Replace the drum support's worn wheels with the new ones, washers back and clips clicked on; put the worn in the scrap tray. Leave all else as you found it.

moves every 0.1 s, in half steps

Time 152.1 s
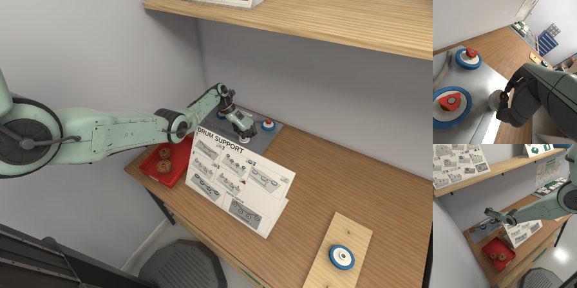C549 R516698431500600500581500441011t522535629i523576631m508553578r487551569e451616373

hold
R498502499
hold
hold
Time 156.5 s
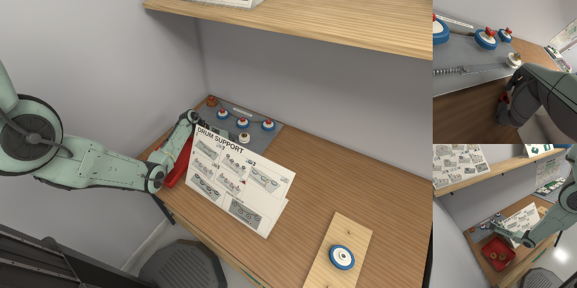C549 R485713426500600499600500496020t522528629i523584630m508552589r487549579e428642342

R500510500
hold
hold
Rt500504500i500497501
Rt500505500i500496501
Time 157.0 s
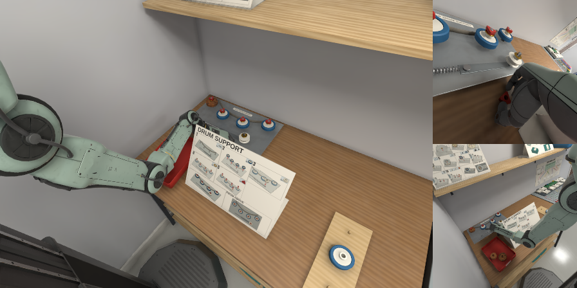C549 R486714426500600500600500496019t522529629i523583630m508552589r487549579e428642343

Ri500496501
Ri501495500
Rt500502500i501495500
Rt499500500i500498500
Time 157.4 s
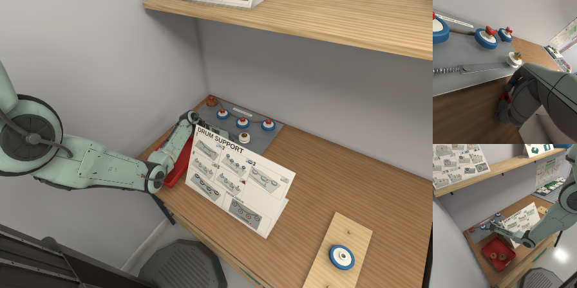C549 R486714426500600500600500496013t522533629i523578630m508552589r487549579e428642342

Rt500499499
Rt500501499i500498499m500500497r500500496
R500496500t501502499m500500496
R500482500t501504499i501497499m500500496
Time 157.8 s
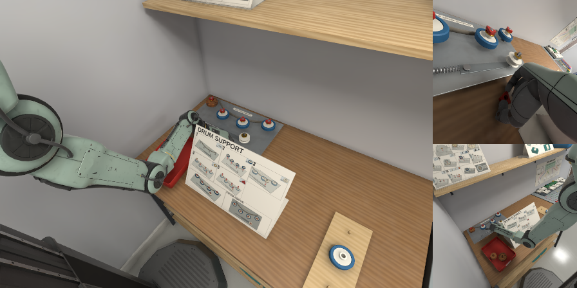C549 R486714426500600499600500496013t522533628i523577630m508552587r487549577e428642342

R500470500t500503499m500500496r500500497
R500464500t500501500i500498500m500500496r500500497
R503456503500504500500r500501497
R506442508500510500500m500501499
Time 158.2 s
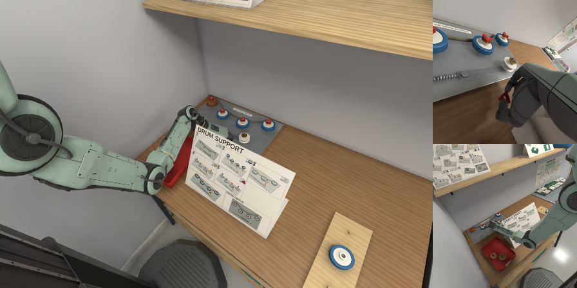C549 R486706426500600500600500495012t523534629i523578630m508552582r487549573e428642342

R515434516500516500500r500501500
R524434524499524502500
R534440527499530502500i501497499
R544448525500532500500t500503499i501496499r500500499
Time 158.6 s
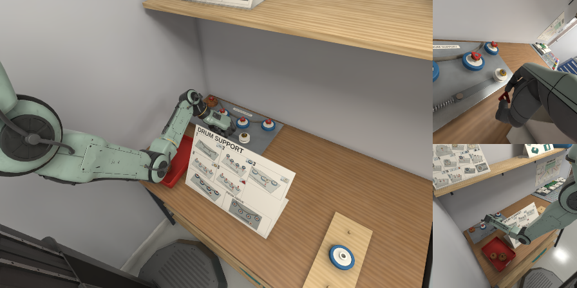C549 R491692431500600500598500478012t523534629i523578631m508553582r487550573e432637352

R554458521498534499500m500500499
R565468514497534500500i500495499m500500498r500500498
R573484505500532500500t500504499m500500497
R578502493500530500500r500501498
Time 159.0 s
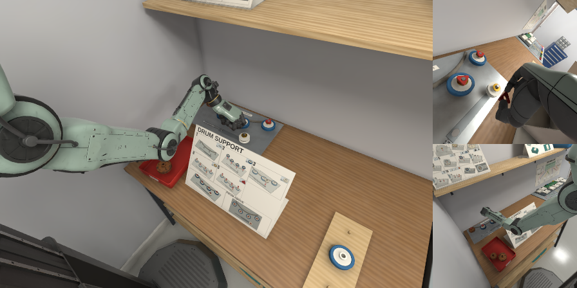C549 R504685434500600500589500454012t523534629i523577631m508553580r487550571e442626365

R571520488500524500500
R553534488500516500500
R529540491501510498500
R510536498
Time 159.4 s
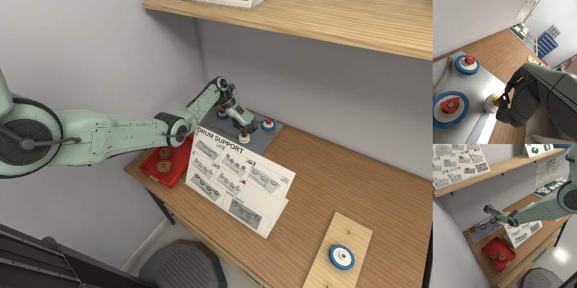C549 R517692431499600500581500442012t523534629i523576631m508553578r487551570e450618371

R500524500
hold
R500502500t500503498i501497498
Rt500502499i500498499m500500501r500499501
